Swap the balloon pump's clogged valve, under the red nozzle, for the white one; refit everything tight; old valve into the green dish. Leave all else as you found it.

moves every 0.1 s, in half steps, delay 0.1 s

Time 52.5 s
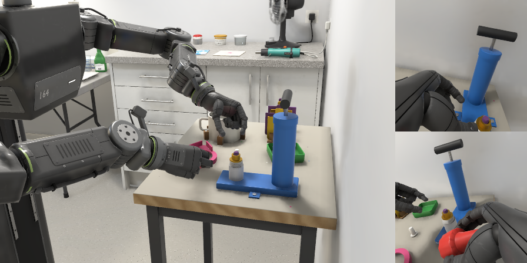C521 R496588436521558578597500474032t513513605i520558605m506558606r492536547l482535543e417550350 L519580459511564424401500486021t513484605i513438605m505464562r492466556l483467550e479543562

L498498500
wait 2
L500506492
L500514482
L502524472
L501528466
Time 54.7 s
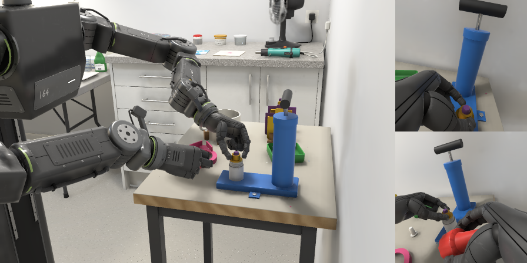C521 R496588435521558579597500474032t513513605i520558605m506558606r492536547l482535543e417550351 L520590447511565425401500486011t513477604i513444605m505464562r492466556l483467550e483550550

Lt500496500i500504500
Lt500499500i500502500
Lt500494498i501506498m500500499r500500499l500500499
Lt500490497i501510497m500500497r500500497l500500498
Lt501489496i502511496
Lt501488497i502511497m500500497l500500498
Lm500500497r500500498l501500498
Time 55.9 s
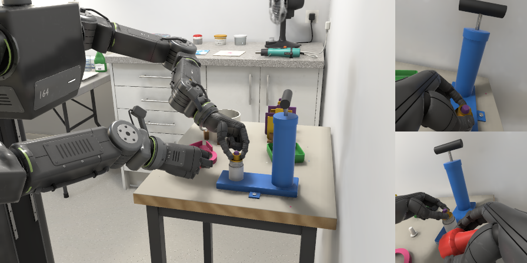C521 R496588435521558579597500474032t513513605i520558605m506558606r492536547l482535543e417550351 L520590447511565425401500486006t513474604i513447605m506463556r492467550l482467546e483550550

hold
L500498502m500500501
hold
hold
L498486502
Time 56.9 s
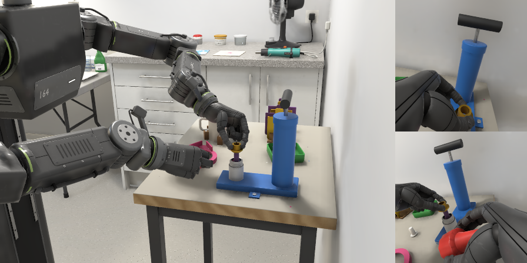C521 R496588435521558579597500474032t513513605i520558605m506558606r492536547l482535543e417550351 L519582447510565424401500486007t513475604i513447605m506463555r492466550l482466545e483546552

L400522506500508500500e488522510
L388538508t501493498i501506498r500499500e482540510
L384548508500506500500t501492498i501507498e478552504
L382552508500506500500t501491497i501508497m500499499r499499499l500500499e478554500
L382552506500508500500t501490497i501510497m500499498r499499498e476556498
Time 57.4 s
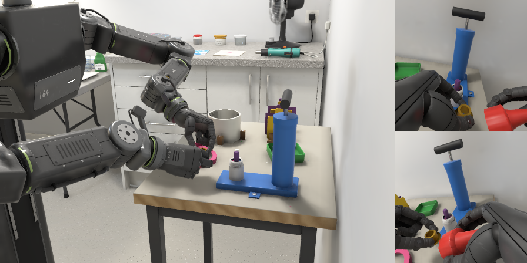C521 R496588435521558579597500474032t513513605i520558605m506558606r492536547l482535543e417550351 L498588448508565424400500490007t513474604i513447605m506463555r492465550l482466545e481552554

L388552506498508500500t501489497i502511496l500499498e474556496
L410556505t501491498i502510497r500499498e472554496
L436560505500506502500t501495499i501506498e474544498
L464552503t501496499i501505499m500500501r500500501l500501501e480530498
L482540502i500505499r500501502e488518500
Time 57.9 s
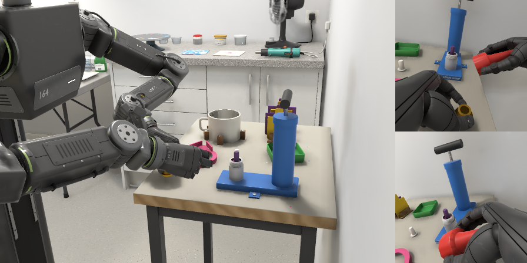C521 R496588435521558579597500474032t513513605i520558605m506558606r492536547l482535543e417550351 L478601449504565424400500495007t513474604i513447605m506462554r491464547l482465543e474565553

L494522502m500501502l501501502
hold
L498502502
hold
hold
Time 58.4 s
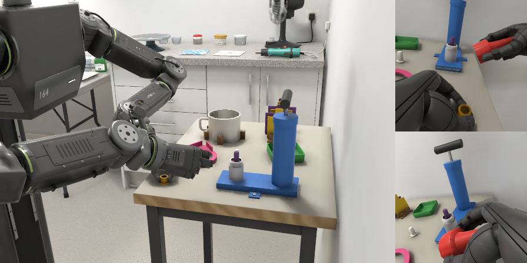C521 R496588435521558579597500474032t513513605i520558605m506558606r492536547l482535543e417550351 L478604449503565424400500496007t513475604i513447605m506463555r491465549l482466545e473566553

Lt500498499i500503499
Lt500501500i500501500
Li500499500
Lt500501500i500498500
Lt500502500i500497500
Lt500503500i500497500
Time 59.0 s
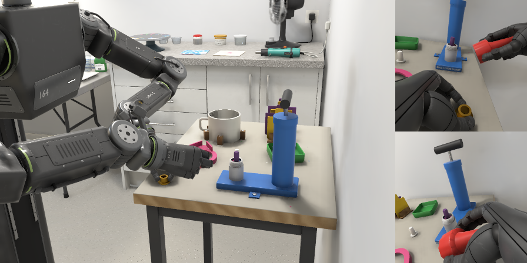C521 R496588435521558579597500474032t513513605i520558605m506558606r492536547l482535543e417550351 L477604449503565424400500496009t513476604i513446605m506463555r491465549l482466545e473566553

Lt500506500i500493500m500500502r500500502l500500501
Lm500500504r500501504l500500502
Lm500500505l500500503
Lm499500504r500501504
Lm499500503
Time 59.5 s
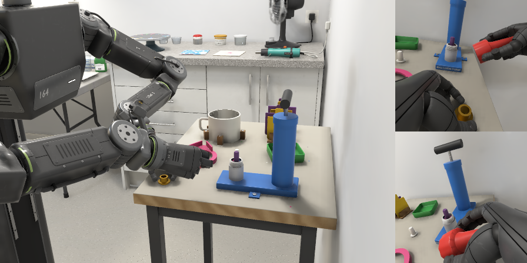C521 R496588435521558579597500474032t513513605i520558605m506558606r492536547l482535543e417550351 L477604449503565424400500496019t513482604i513438605m505463561r492466554l482466548e473566553

Ll500500501
L500492502t500498500i500502500m500500501r500500501l500501502
L500480502t500494499i500507499m500500499r500500499l500501501
L508462502t500499500i500501500m500500501r500500501l500501501
L522444506500496500500t500496499i500505499m501500500r500500499e518468506
L546432509t500501501i500499501m500500501r500500501e522452514
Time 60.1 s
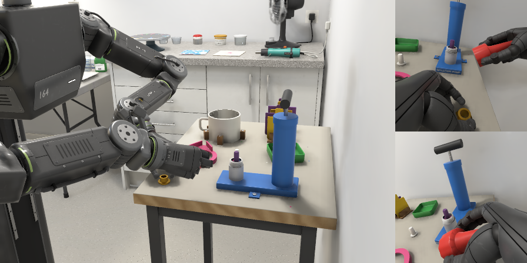C521 R496588435521558579597500474032t513513605i520558605m506558606r492536547l482535543e417550351 L478600450503565424400500496014t513479604i513441605m505464562r492466555l482467549e475564553

L572432515500494498500t500498500i500503500e522440522
L594438519500494498500t500494499i501507498m500500498r500500499l501500499e518434530
L604442522500494500500t500501500i500499500m500500501r500500501l501500500e514432530
L608442524500494500500m500500501r500500501e510436528
L608440524500492500500i499495501r500500501l500500501e508440524
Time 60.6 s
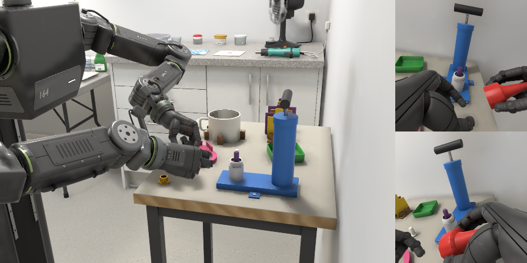C521 R496588435521558579597500474032t513513605i520558605m506558606r492536547l482535543e417550351 L496587453506565424400500492010t513477604i513444605m505464562r492466555l482467549e478550559

L604446522e506450516
L600454520500492500500e508454508
L580474517
L550500511500494498500
L520514506
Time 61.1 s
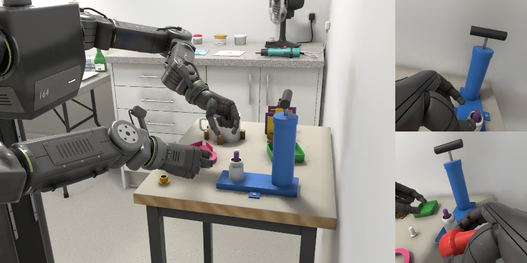C521 R496588435521558578597500474032t513513605i520558605m506558606r492536547l482535543e417550351 L516578457509565425401499487015t513480604i513441605m505464563r492466556l482467550e479542561

hold
L498506502
hold
hold
hold
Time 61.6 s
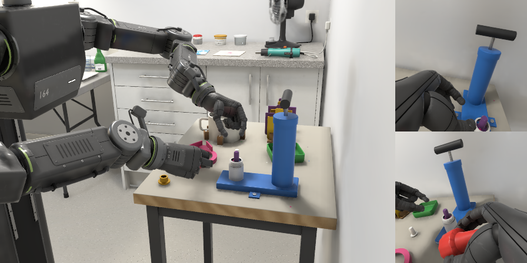C521 R496588435521558578597500474032t513513605i520558605m506558606r492536547l482535543e417550351 L519580458511565425401500486015t513480604i513441605m505464563r492466556l482467550e479543561

L500506494
L500512484
L502520474
L501526468
L501530466
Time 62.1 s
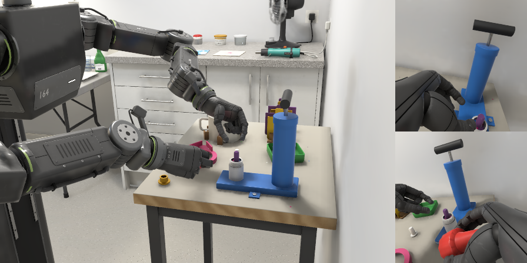C521 R496588436521558578597500474032t513513605i520558605m506558606r492536547l482535543e417550351 L519583455511565425401500486015t513480604i513441605m505464563r492466556l482467550e480545559

L501530464
L501526468
L502520474502500500500
L500512484e508502480
hold
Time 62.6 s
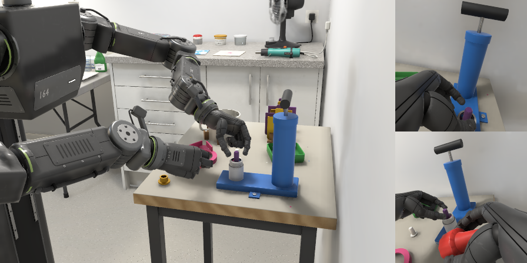C521 R496588435521558578597500474032t513513605i520558605m506558606r492536547l482535543e417550351 L520589447511566425401500486015t513480604i513441605m505464563r492466556l482467550e483550551

hold
Lt500498500i500502500
Lt500496500i500505500
Lt500496500
Lt500496500i500505500
Rt503523494m500491497 Lt499497500i500505500
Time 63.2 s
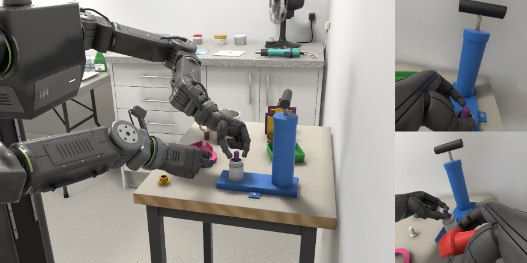C521 R496588435521558579597500474032t513513605i520558605m506558606r492536547l482535543e417550351 L520589447511566425401500486009t513476604i513446605m505464563r492466556l482467550e483549550

Lt500497500i501505500
Lt500497500i501505500
Lt500496500i500505500
Lt500498500i500504500
Lt500497499i500504498m500500499r500500499
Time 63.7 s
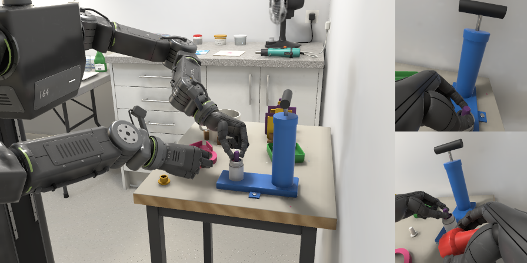C521 R496588435521558579597500474032t514513604i520559605m506558606r492536547l482535543e417550351 L520589447511566425401500486003t513473604i513451606m505464563r492466556l482467550e483549550

Lt501492497i502509496m500500498r500500498l500500498
Lt501488496i502511495m500500497r500500497l501500498
hold
Lm500500497r500500498l501500498
Lr500500498
